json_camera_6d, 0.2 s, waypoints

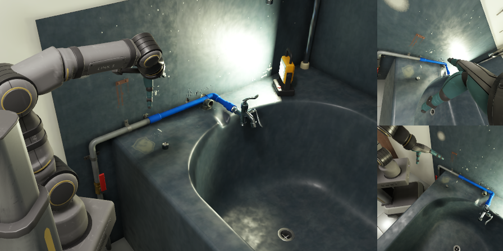R -96 -83 1146, 0 81 58, 17 -57 80, 81, tips 13 -11 103, 22 120 82, 4 130 85. Camera 1442, 0 -81 -58
{"arm": {"position": [-0.096, -0.083, 1.146], "rotation": [-0.986, -0.102, 0.134, 0.168, -0.575, 0.801], "gripper": 0.081, "thumb": [0.013, -0.011, 0.103], "index": [0.022, 0.120, 0.082], "middle": [0.004, 0.130, 0.085]}}

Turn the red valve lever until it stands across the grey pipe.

{"arm": {"position": [-0.114, -0.066, 1.153], "rotation": [-0.996, -0.082, 0.041, 0.081, -0.573, 0.816], "gripper": 0.081, "thumb": [0.013, -0.010, 0.103], "index": [0.022, 0.122, 0.080], "middle": [0.004, 0.129, 0.085]}}
